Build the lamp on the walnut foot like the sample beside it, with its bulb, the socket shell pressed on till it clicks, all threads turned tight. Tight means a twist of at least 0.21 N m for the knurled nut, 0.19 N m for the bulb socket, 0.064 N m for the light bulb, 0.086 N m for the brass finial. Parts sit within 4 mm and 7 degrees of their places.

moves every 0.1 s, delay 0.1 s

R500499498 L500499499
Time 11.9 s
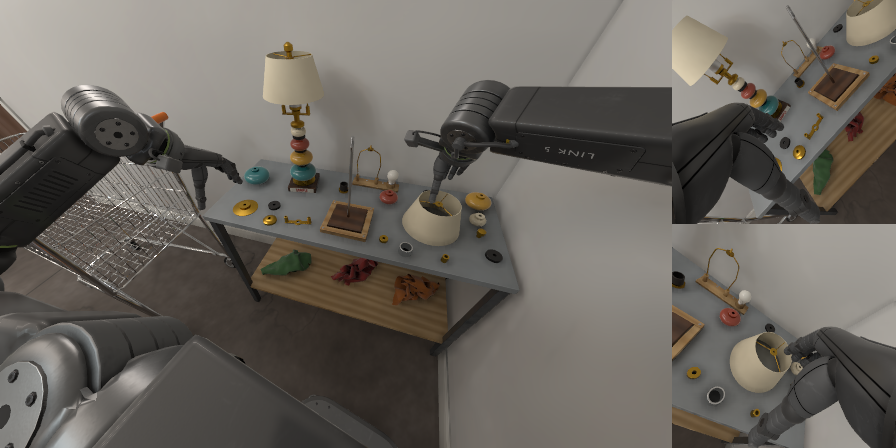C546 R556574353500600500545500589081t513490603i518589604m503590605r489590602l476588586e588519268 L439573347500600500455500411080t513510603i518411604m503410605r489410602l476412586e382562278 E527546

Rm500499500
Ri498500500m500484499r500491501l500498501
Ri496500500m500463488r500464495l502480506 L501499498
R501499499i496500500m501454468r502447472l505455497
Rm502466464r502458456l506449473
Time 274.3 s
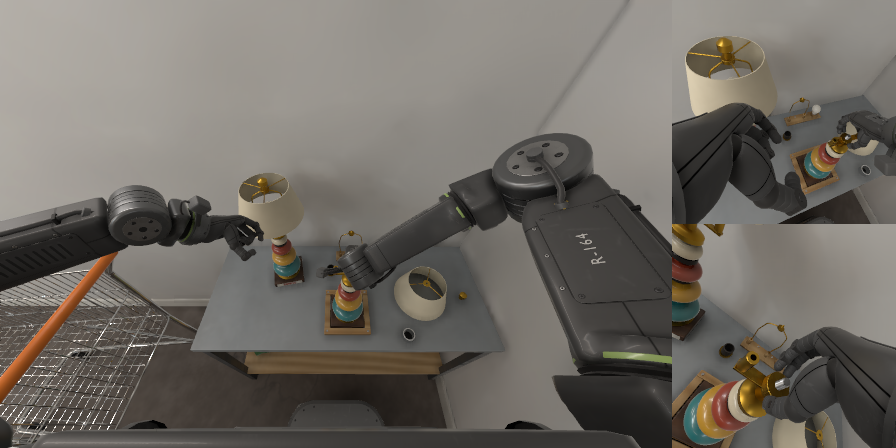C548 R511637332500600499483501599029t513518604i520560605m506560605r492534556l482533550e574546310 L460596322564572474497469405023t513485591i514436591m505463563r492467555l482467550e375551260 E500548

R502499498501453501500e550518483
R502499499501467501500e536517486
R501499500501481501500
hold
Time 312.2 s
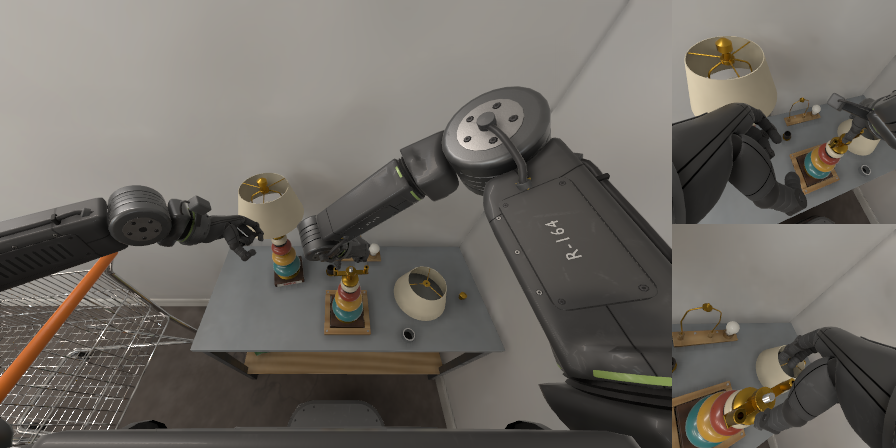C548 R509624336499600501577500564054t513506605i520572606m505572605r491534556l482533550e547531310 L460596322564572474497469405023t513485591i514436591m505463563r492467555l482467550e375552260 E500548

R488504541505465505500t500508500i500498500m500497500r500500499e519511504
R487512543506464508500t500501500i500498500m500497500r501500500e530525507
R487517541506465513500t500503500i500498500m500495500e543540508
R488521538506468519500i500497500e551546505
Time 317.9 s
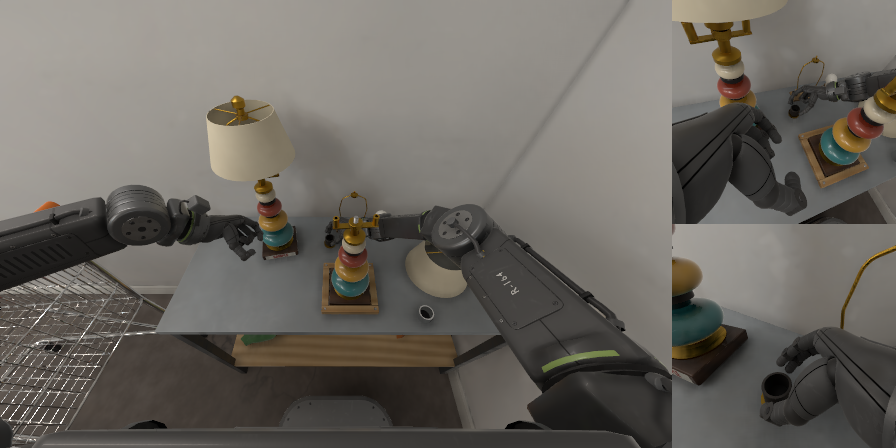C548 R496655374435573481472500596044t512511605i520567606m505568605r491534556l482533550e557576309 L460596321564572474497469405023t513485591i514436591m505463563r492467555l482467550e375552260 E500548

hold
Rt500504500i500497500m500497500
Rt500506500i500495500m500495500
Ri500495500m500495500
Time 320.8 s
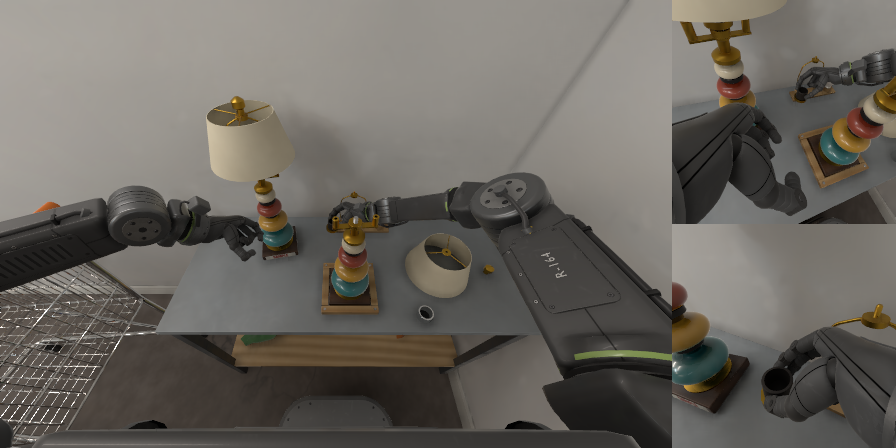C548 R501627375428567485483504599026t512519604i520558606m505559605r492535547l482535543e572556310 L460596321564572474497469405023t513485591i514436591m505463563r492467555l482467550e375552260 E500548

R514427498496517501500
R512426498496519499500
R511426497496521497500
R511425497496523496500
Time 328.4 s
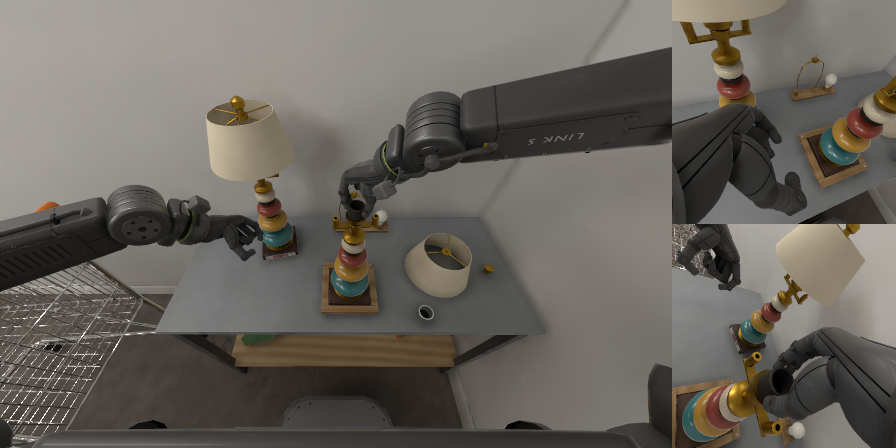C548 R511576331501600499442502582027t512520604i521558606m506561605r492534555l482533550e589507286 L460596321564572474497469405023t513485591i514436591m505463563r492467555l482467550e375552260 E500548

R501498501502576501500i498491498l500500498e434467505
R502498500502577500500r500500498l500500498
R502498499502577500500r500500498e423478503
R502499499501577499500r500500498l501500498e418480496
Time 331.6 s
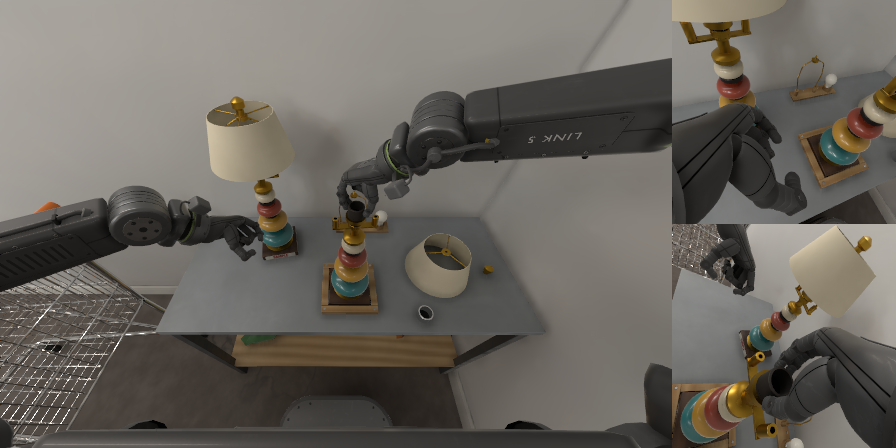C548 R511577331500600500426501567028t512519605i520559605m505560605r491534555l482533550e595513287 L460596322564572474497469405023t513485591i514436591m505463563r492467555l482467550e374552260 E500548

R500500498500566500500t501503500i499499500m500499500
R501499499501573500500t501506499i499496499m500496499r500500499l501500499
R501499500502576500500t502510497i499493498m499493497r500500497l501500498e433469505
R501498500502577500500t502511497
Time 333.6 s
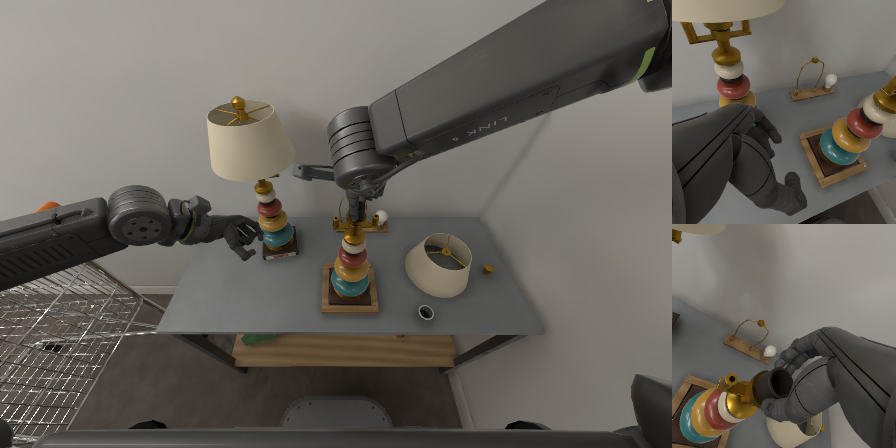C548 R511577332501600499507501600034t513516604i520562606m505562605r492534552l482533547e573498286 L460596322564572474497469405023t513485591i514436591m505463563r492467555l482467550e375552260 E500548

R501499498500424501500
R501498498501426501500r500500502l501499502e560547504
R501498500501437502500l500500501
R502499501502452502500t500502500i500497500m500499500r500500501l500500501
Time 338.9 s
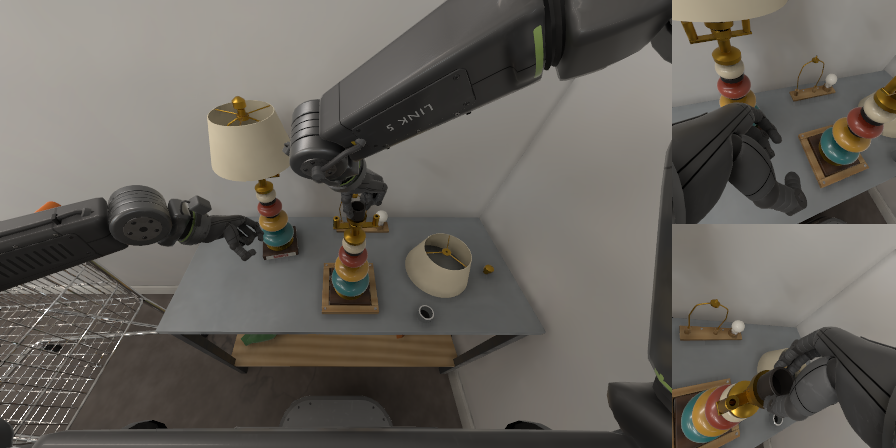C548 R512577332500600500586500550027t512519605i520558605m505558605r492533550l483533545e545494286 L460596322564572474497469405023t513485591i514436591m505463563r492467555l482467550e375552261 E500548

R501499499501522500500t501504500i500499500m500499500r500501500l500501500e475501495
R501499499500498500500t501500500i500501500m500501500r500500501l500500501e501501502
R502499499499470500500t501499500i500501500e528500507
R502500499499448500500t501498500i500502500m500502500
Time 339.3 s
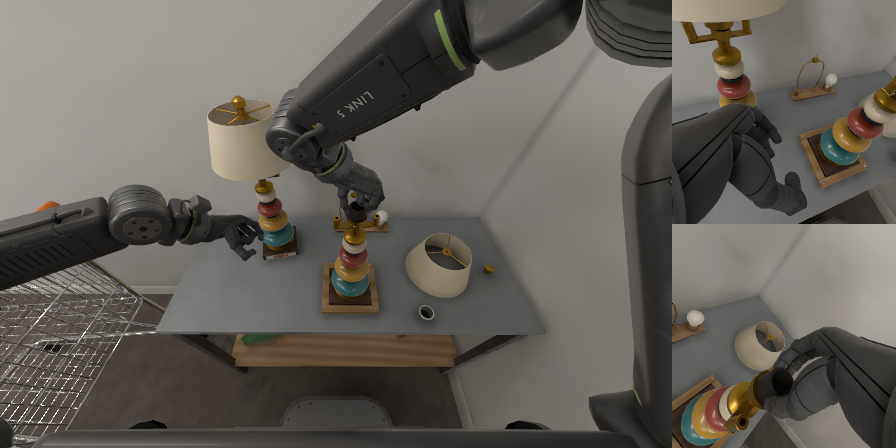C548 R512577332501600500594499534030t511517605i520560605m505560605r492533550l482533545e542494285 L461596322564572474497469405023t513485591i514436591m505463563r492467555l482467550e375552261 E500548

R501500499500433501500t500498500i500503500m500503500e557496501
R500499497500426501500i500502500m500502500e568502502
R500499497500424501500e579513506
R500499497500423500500
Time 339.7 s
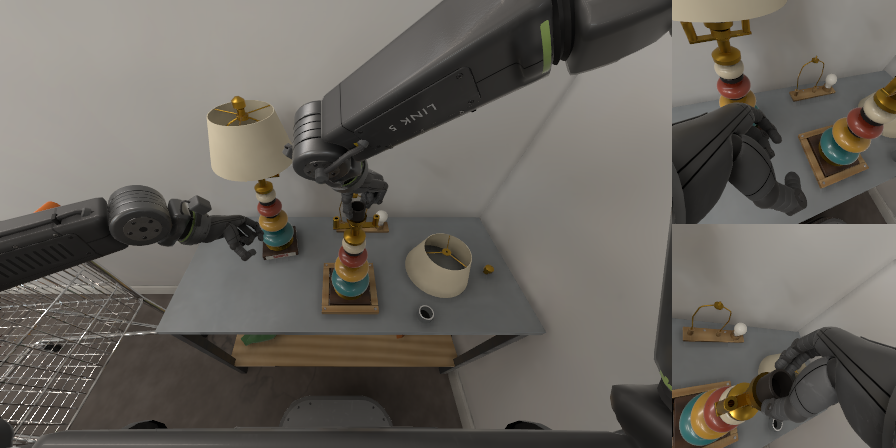C548 R512577332500600499556500583034t512515605i520562605m505562605r492533550l482533545e561494286 L460596322564572474497469405023t513485591i514436591m505463563r492467555l482467550e375552260 E500548

R501499498500423501500r500500502l500500501
R501499498500422501500t501500500r500500503l500500502e574530497
R501499498500423501500t501501499l500500503
R501499498501425501500r499501503l500500503e559547504
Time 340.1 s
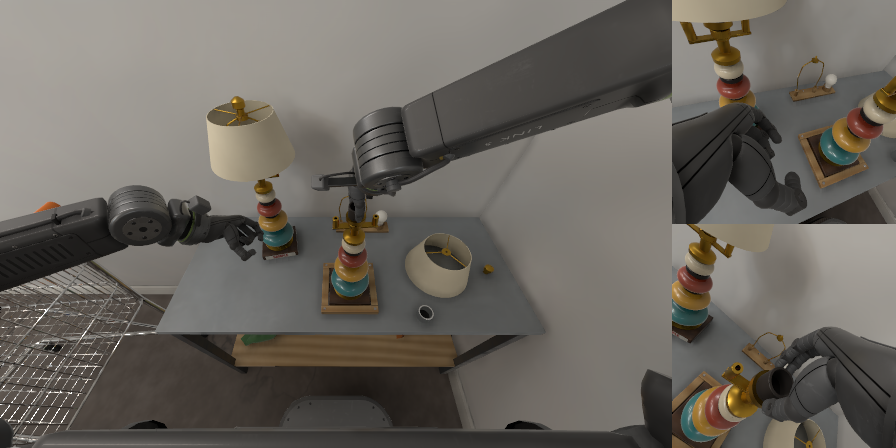C548 R511577331501600498466502594034t512516605i520562605m505562605r492533553l482533547e584502286 L460596322564572474497469405023t513485591i514436591m505463563r492467555l482467550e374552260 E500548

R501499499502437502500r499500502
R501499501502452502500t500501500i500499500m500498500r500500502l500500502
R501499501501476502500t500504500i500495500m500499500r500500501
R501499500500500501500m500501500
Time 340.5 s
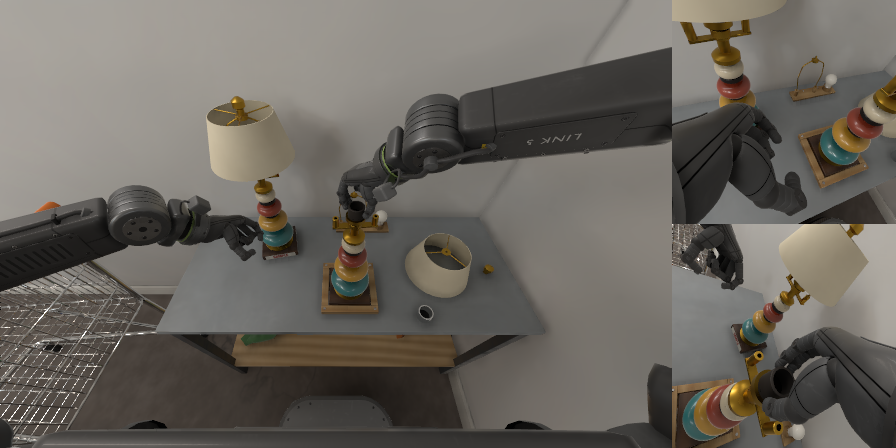C548 R511577331501600500420501560031t513518604i520561605m505561605r492533555l482533550e596515287 L460596322564572474497469405023t513485591i514436591m505463563r492467555l482467550e374552260 E500548

R500499499500526501500t500504500i499500500m500501500
R500500498500548500500t500502500i499499500m500498500
R500500498500564500500t501506499i499496499m500495499r500500498l500500499
R500499500501572500500t502510498i500493499m500494499l501500498
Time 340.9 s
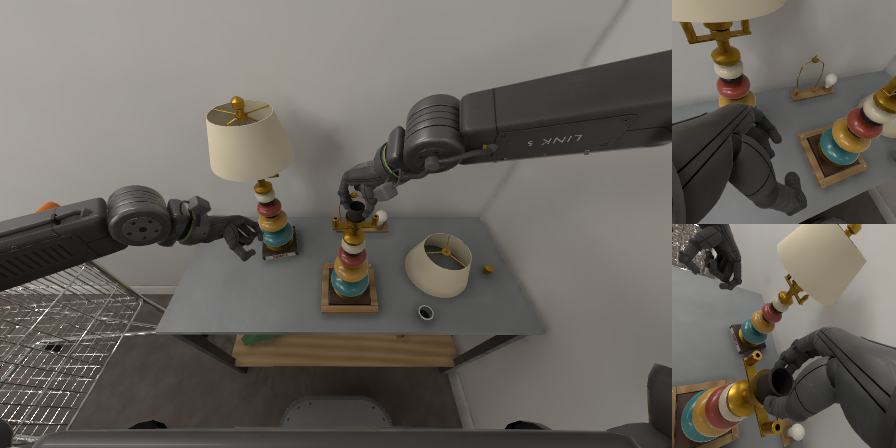C548 R511577331501600499441502580029t512519604i520560606m505561605r492533555l482533550e589507287 L460596322564572474497469405023t513485591i514436591m505463563r492467555l482467550e374552260 E500548

R500498501502576500500i499492498m500494498r500500497e435468505
R501498500502577500500t502511497i499492498m500493498l501500498
R501499500502577500500r500500498l501500498e424479504
R501499499502577499500t502512497i499494499m500495499r500500498l500500498e418480497
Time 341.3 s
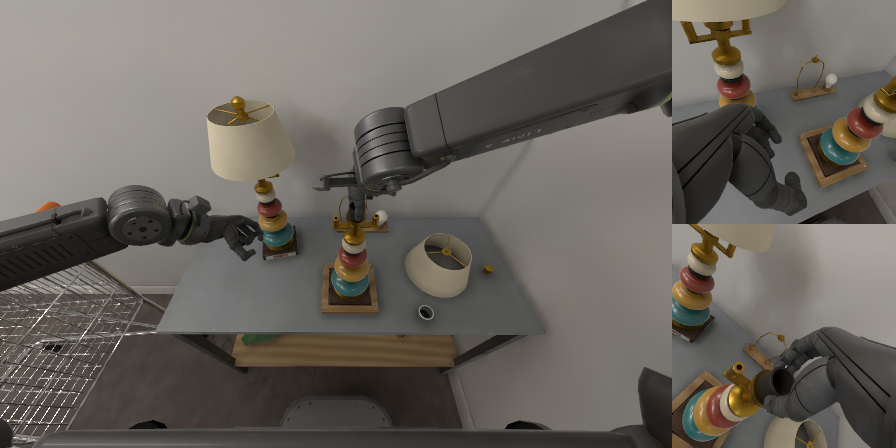C548 R511577332500600498517502599026t512519604i520558605m506559605r492533552l483533548e570498288 L460596322564572474497469405023t513485591i514436591m505463563r492467555l482467550e375552260 E500548

R502499499501578499500r500500498l500500498e415483491
R501498498501577499500e421491492
R501498498501567499500r500500498l500500498e432497491
R501498499501551500500t502512498i499496499m499497499e446501491
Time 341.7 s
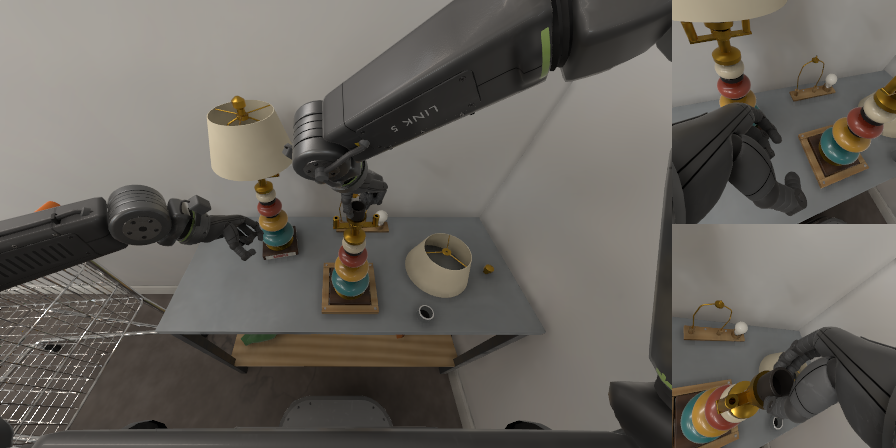C548 R512577332500600499584500554026t512519604i520558605m506558605r492533550l482533545e546494286 L460596322564572474497469405023t513485591i514436591m505463563r492467555l482467550e375552261 E500548

R501499499501527500500t501505499i500498499m500498499l500500499
R501499498501503500500t500499500i501500500m501500500r500500501l500500501e496501500
R501499498500475500500t501499500i500501500m500501500e525501507
R501499499500452500500t501498500i500502500m500501500
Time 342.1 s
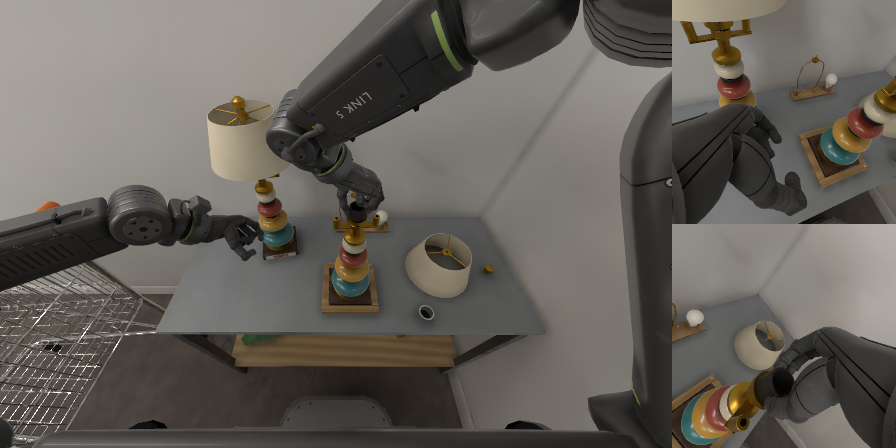C548 R512577332500600500596499527029t511518604i521559605m506559605r492533550l482533545e541494285 L460596322564572474497469405023t513485591i514436591m505463563r492467555l482467550e375552260 E500548

R501499499500435500500t500498500m500502500e556496503
R501499499500427500500
R500499497500424501500e578511505
R500499498500423501500
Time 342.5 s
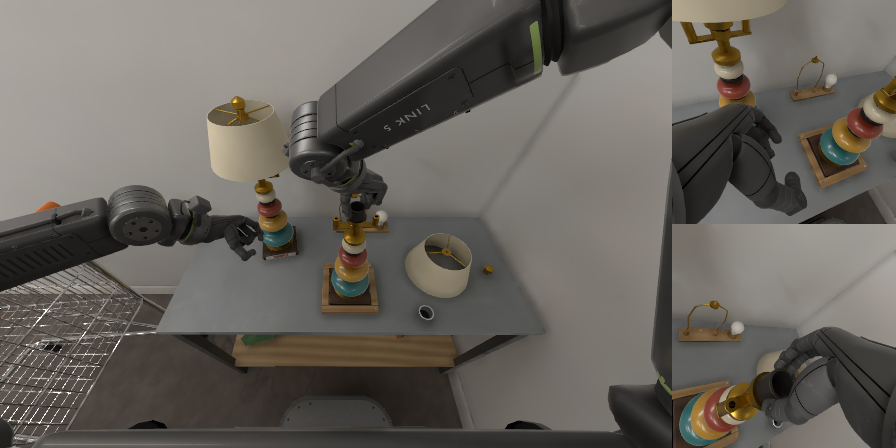C548 R511577332501600500550500586033t512515604i520560605m506561605r492533550l482533545e559494286 L460596322564572474497469405023t513485591i514436591m505463563r492467555l482467550e375552260 E500548

R501499498500423501500i500502500m500501500r500500501l500500501
R501499498500422500500t500501500r500500503
R501499498500423500500l500500501e568534498
R501499498501424501500m499500500r500501503l500500501e561545503
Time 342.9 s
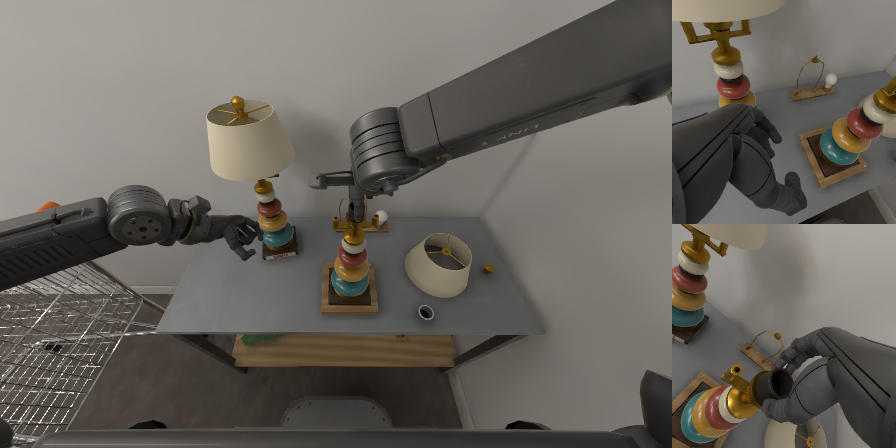C548 R511577332501600499480502598034t512516604i520562605m506562605r492533552l482533546e583502286 L460596322564572474497469405023t513485591i514436591m505463563r492467555l482467550e374552260 E500548

R501499499501434502500r500501503l500500501
R502499501501449502500t501500500r500500502l500500501
R502499501501467502500l501500501
Rl501500501
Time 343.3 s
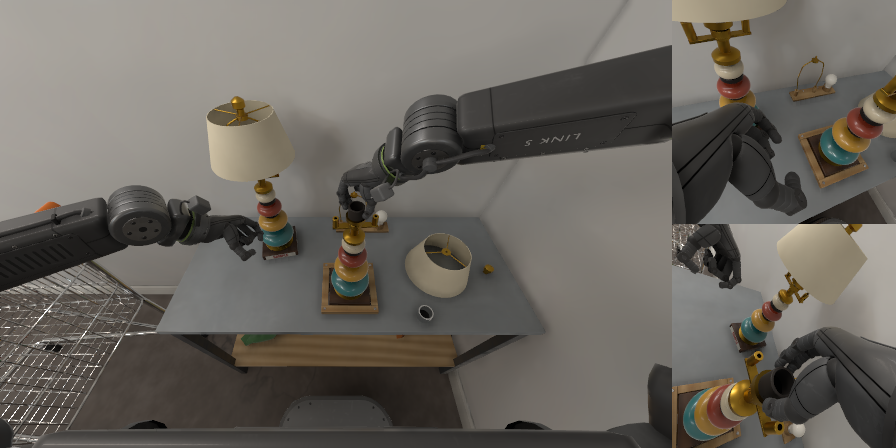C548 R511577331501600500422501563033t512516604i520562605m505562605r492534555l482533547e595515288 L460596322564572474497469405023t513485591i514436591m505463563r492467555l482467550e374552260 E500548

Rl500500501
R500500498500497501500l500500502
hold
hold
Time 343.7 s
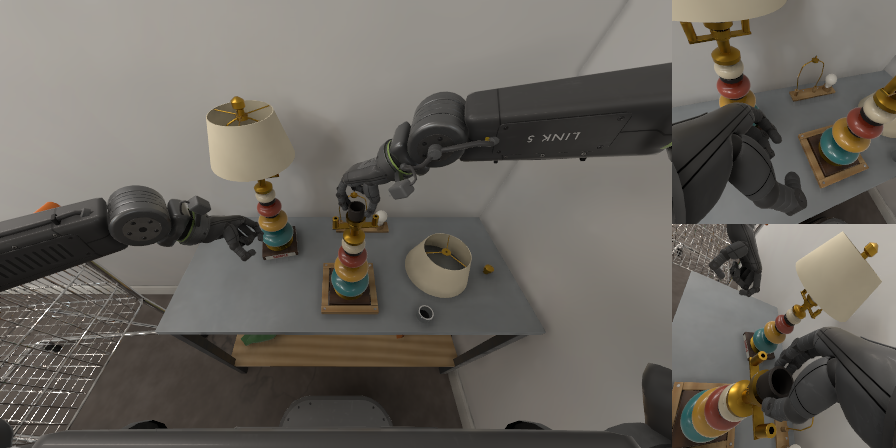C548 R511577332500600500416500555033t513516604i520562605m505562605r492533555l482533549e597517288 L460596322564572474497469405023t513485591i514436591m505463563r492467555l482467550e375552260 E500548

hold
R501499499500502500500m500499500
R501499499500509500500t500504500i500495500m500495500
R500499499500518500500m500495500
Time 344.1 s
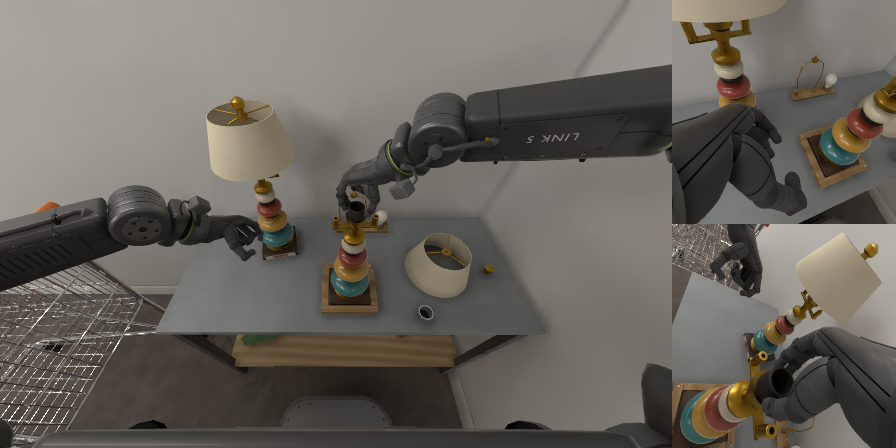C548 R511577332500600500417500556031t513517604i520561605m505561606r492533555l482533550e597516288 L460596322564572474497469405023t513485591i514436591m505463563r492467555l482467550e374552260 E500548

R500500499500536500500t500504500i499495500m500494500
R500500498500553499500t500501500i499499500m500498499
R501500498500566500500t501506499i499497499m500497498r500500499l500500499
R501499499501573500500t502511498i499495499m500494498r500500497l500500498
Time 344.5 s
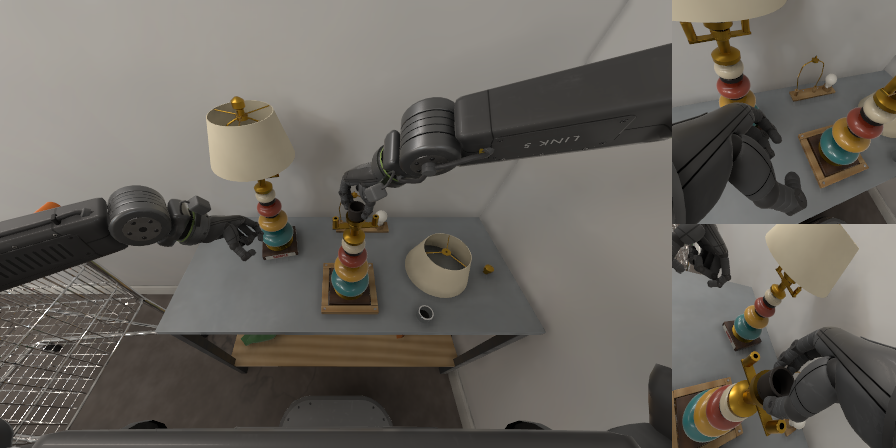C548 R511577331501600498452502587028t512519604i520559605m505560606r492533555l482533550e589507286 L460596322564572474497469405023t513485591i514436591m505463563r492467555l482467550e375552260 E500548

R501498500502576500500t502511498m500492498l501500498e434470506
R502498500502577499500t502511498i499493499m500492498r500500497l501500498
R502498499502578499500l501500498e422479503
R501499499502577499500t501512497i499494498r500500498l500500498e417480496
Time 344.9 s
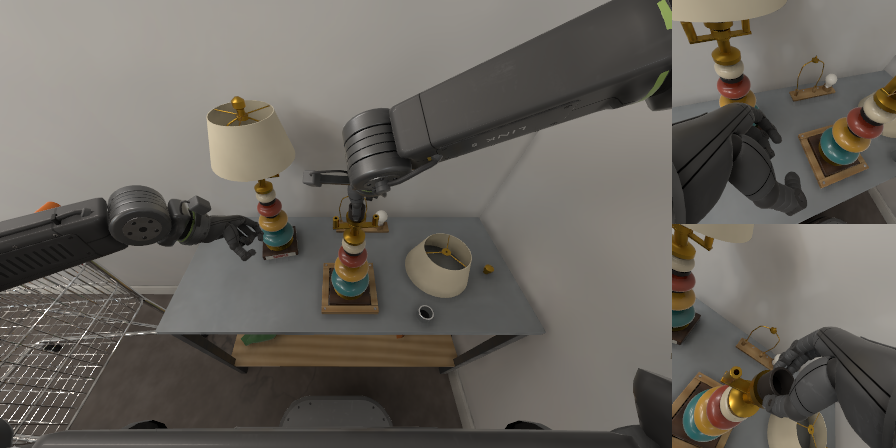C548 R511577332500600498531502595026t513519605i520558606m505558606r492533552l483533547e569498289 L460596322564572474497469405023t513485591i514436591m505463563r492467555l482467550e375552260 E500548

R501499499502577499500i499495499r500500498l500500498e416485491
R501498498501575499500e423493491
R501498498501563499500r500500498l500501498e436499491
R501498498501547500500t501510498i500497499m500495498e451501491
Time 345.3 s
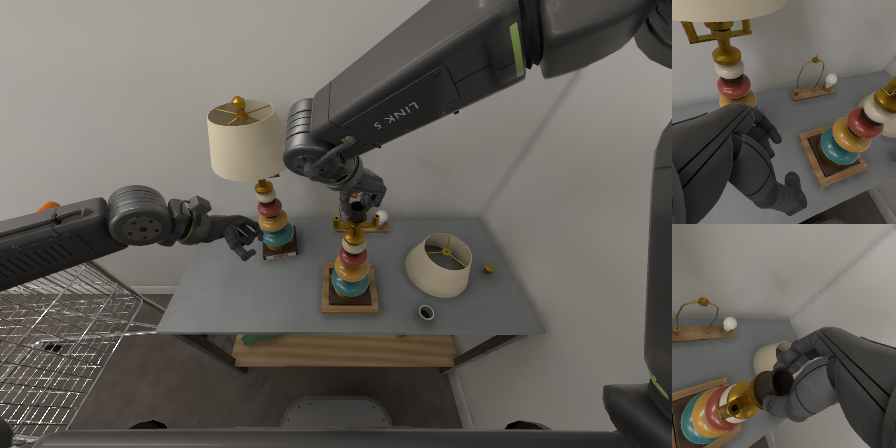C548 R512577332500600500593500536026t513519604i520558606m505558606r492533549l482533544e545494286 L460596322564572474497469405023t513485591i514436591m505463563r492467555l482467550e375552260 E500548

R501499499501521500500t500504499i500498499m500498499r500501500l501500500
R501498498500498500500t500499500i500501500m500500499r500500501l500499501e501501502
R501499498500470500500t501499500m500501500e529500507
R502499499500448500500t501498500i500502500m500501500
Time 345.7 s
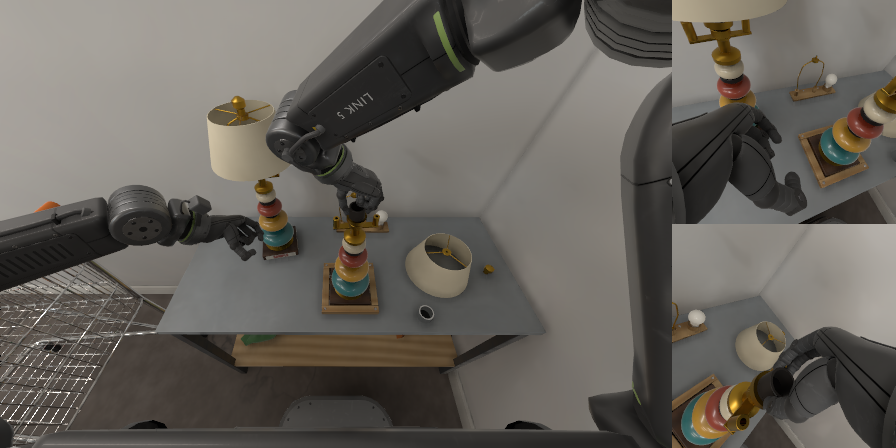C548 R511577332500600500594500533029t513517604i520559606m506560605r492533550l482533545e541494285 L460596322564572474497469405023t513485591i514436591m505463563r492467555l482467550e375552260 E500548

R501499499500433500500t500497500i500502500m500502500e558497502
R501499498500426500500e569503503
R500499498500423500500e578513506
R500499498500423501500t500501500i500502500m500502500r500500502l500500501
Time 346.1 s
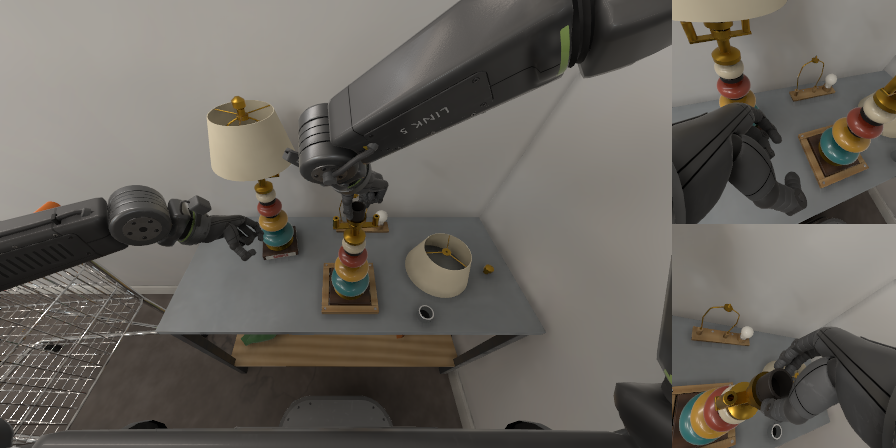C548 R511577332501600499547500588034t513515604i520561606m506561605r492533550l482533545e561494286 L460596322564572474497469405023t513485591i514436591m505463563r492467555l482467550e375552260 E500548

R500499498500423501500r500500503
R501499498500423501500m500501500l500501503e574530497
R501500498500423501500r499501503l500500503
R501499499501425501500r499501503l500500503e560546503
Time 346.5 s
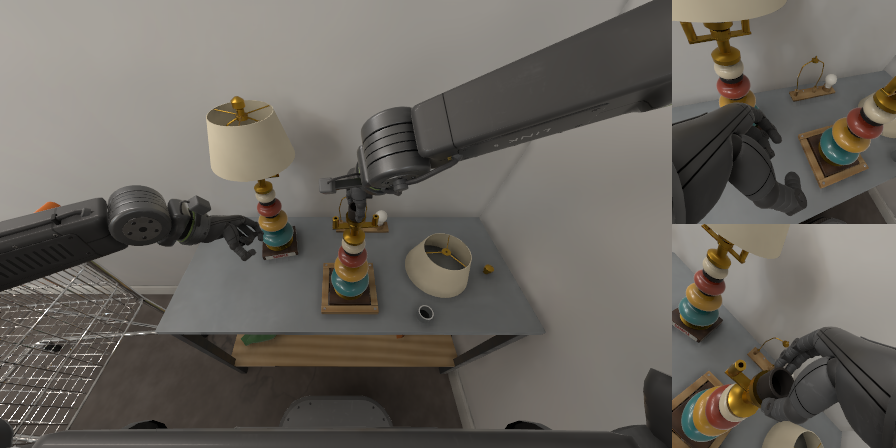C548 R511577331501600498466502594034t513516604i520562606m506563606r492533553l482533548e584502286 L460596322564572474497469405023t513485591i514436591m505463563r492467555l482467550e374552260 E500548

R501499500501437502500r500500502
R502498501502453502500t500502500i500497500m500498500l500500501
R502499501501477502500t500505500i500494500m500494500r500500501
R501499499501500501500
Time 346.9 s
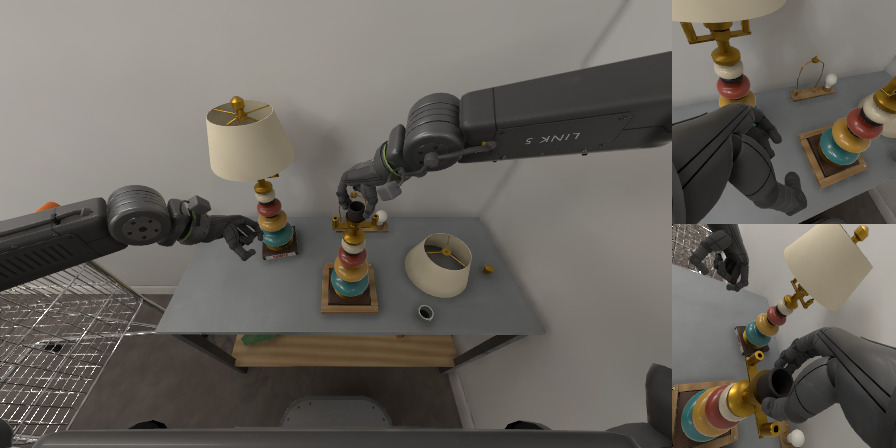C548 R511577332501600500420500560029t513518604i521560606m506559606r492534555l482533550e595515287 L460596322564572474497469405023t513485591i514436591m505463563r492467555l482467550e374552260 E500548

R500499498500526501500t499504500i499499500m500494500
R500500498500548500500t499501499i499497499m500498499
R500500498500563500500t501506499i499495499m499496498r500500499
R501499499501572500500t503511498i499493498m499494497r500500497l501500498
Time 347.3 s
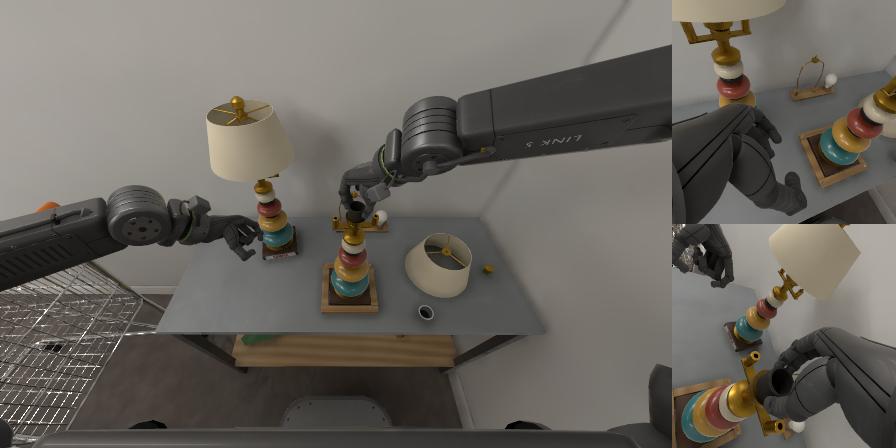C548 R511577331501600499448502586028t512519604i520559606m506559606r492534556l482533550e590507286 L460596322564572474497469405023t513485591i514436591m505463563r492467555l482467550e375552260 E500548

R501499500502576500500t503512498i499492499m499492498e436468505
R501498500502577500500m500493498r500500497
R501499499502578500500l501500498e424479505
R501499499502578499500i499494498r500500498e418480498
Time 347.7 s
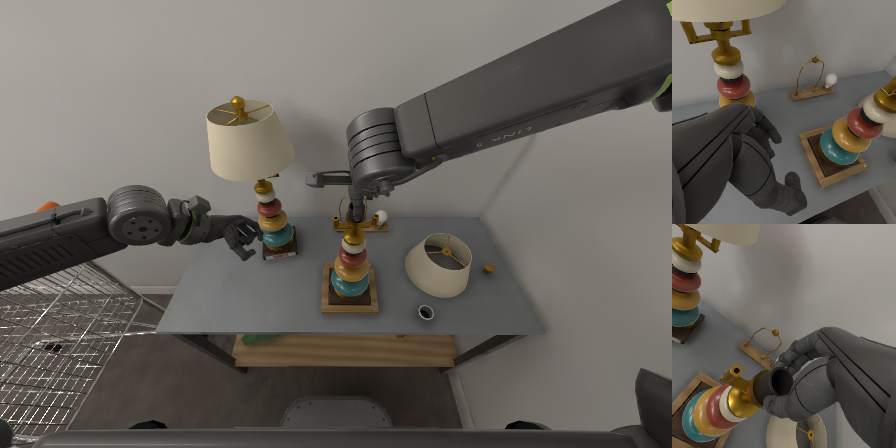C548 R511577332499600499527501596026t512519605i520557606m505558605r492534552l483533547e570498288 L460596322564572474497469405023t513485591i514436591m505463563r492467555l482467550e375552260 E500548

R501499499501578499500r500500498l500500498e414483492
R501499499501577499500e420492492
R501499499501567499500i499495499m500495498r500500498l500500498e431498491
R500499499501552499500t503512497i499496499e445501491
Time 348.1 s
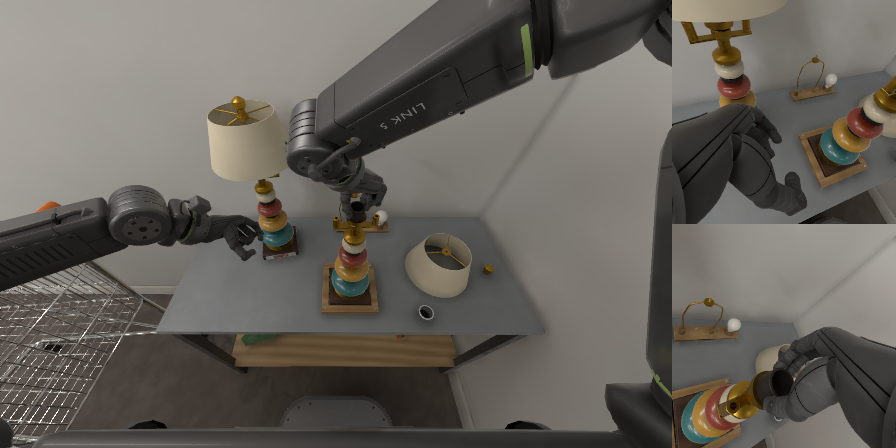C548 R512577332500600500592500540026t512518605i520557605m505558605r492533550l482533545e546494286 L460596322564572474497469405023t513485591i514436591m505463563r492467555l482467550e375552261 E500548

R500499499501527499500t501505499i500498499m500498499l500500499
R501499499500504500500t500499500i501500500m500499500r500500501l500500501e495501500
R501499499500476500500i500501500m500501500e524501506
R501499499500453500500t501498500i500502500m500501500
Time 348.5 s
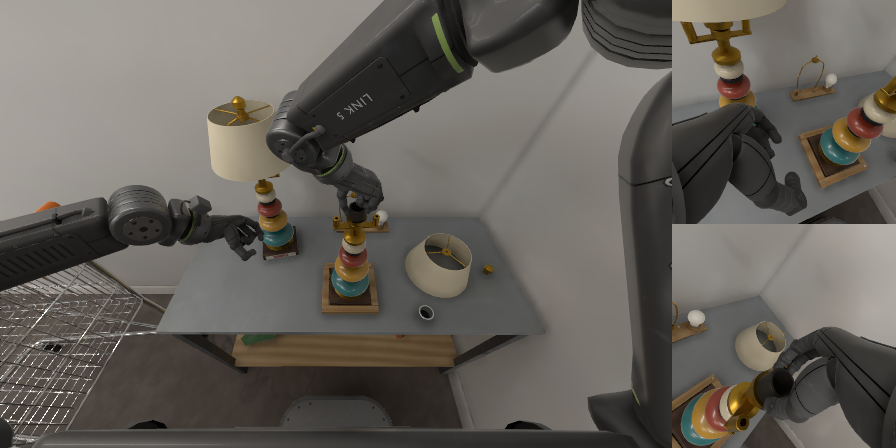C548 R512577332500600500593500537029t512517605i521558605m505559606r492533550l482533545e541494285 L460596322564572474497469405023t513485591i514436591m505463563r492467555l482467550e375552260 E500548

R501499499500436500500t501498500i499502500m500502500e556496502
R501499498500427500500t500497500i500503500m500502500e565500501
R500499497500424500500i500502500e578511506
R500499497500423501500t500499500m500502500
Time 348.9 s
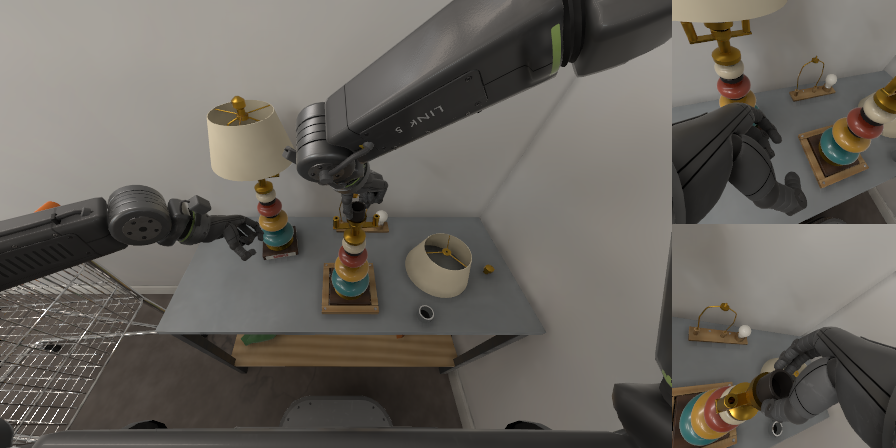C548 R511577332501600499541500591035t512514605i520561605m505561606r492533550l482533545e559494286 L460596322564572475497469405023t513485591i514436591m505463563r492467555l482467550e375552260 E500548

R501499498500423501500t500501500i500501500r500500502l500500501
R501499498500423501500t500502500r500500503l500500503e575528498
R501499498500423501500
R501499498501425501500r500501503l500500503e560543502
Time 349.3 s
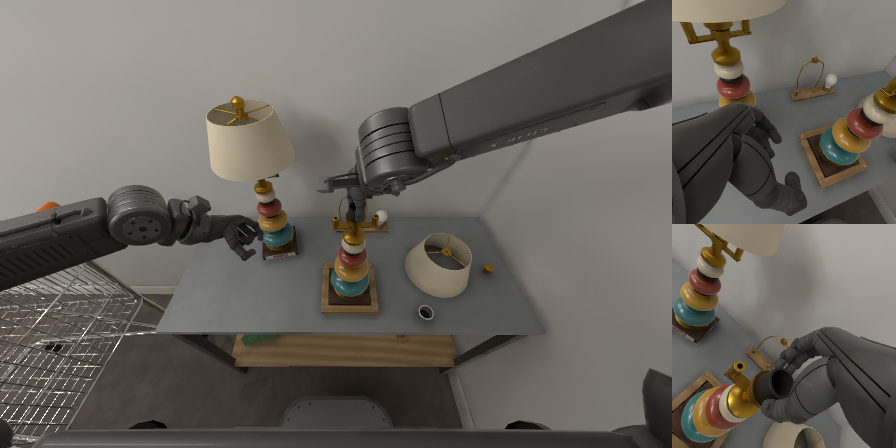C548 R511577331501600498470502595034t512515605i520562605m505562606r492533553l482533548e583502286 L460596322564572474497469405023t513485591i514436591m505463563r492467555l482467550e374552260 E500548

R502499500501435501500r500500502e550550508
R502499501501449502500
R502499501501467502500r500500501
R501500500500482502500
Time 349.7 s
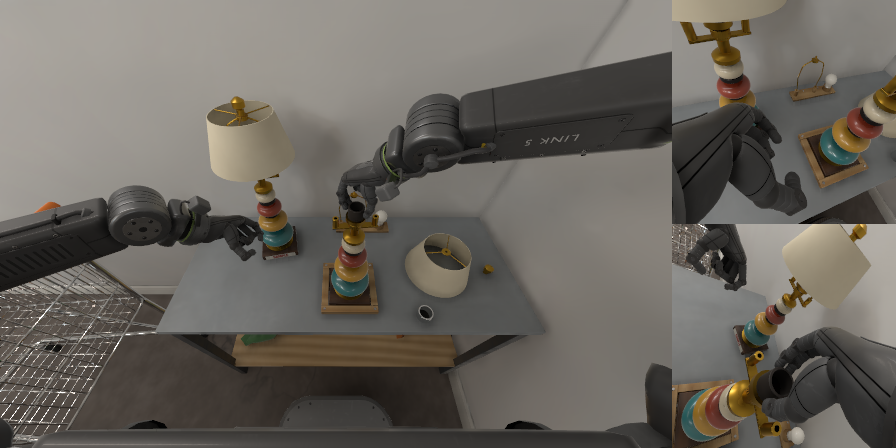C548 R511577332501600500420501560034t512516605i520562605m505562606r492533555l482533550e596516288 L460596322564572474497469405023t513485591i514436591m505463563r492467555l482467550e374552260 E500548

hold
hold
hold
hold
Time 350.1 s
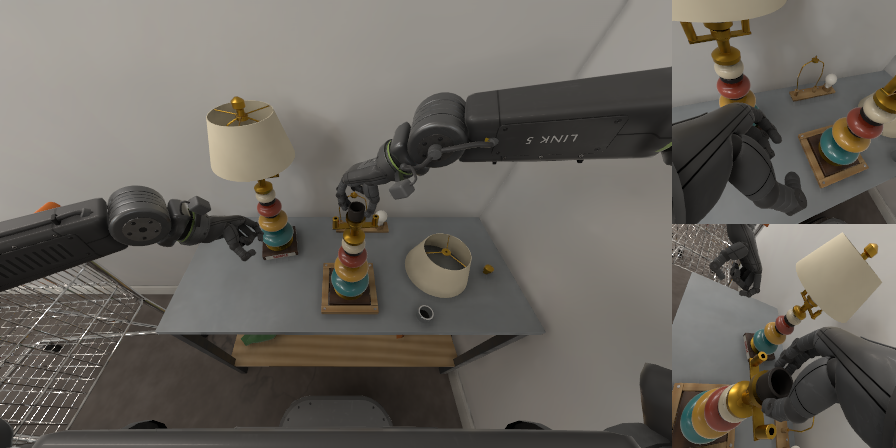C548 R511577332500600500416500555034t512516605i520562605m505562606r492534555l482533550e597518289 L460596322564572474497469405023t513485591i514436591m505463563r492467555l482467550e375552260 E500548

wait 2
R501499499500508500500t500504500i500497500m500496500
R501499499500518500500t500506500i500495500m500494500
R501500498500537499500i500495500m500494500
R500500498500553499500t501500500i499500500m500494500e466460494
